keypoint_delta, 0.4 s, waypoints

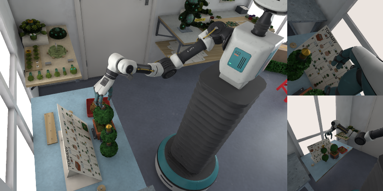R -114 803 722, -1 100 -2, -60 -3 -80, 48, tips 15 15 125, 24 78 126, 7 78 125, -10 40 66, -21 39 59. Base. Camera 1197, 8 71 70, 99 -11 0

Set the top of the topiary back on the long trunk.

R533539405495501491500498499t500500500i500500500m500500500r500500500l500500500
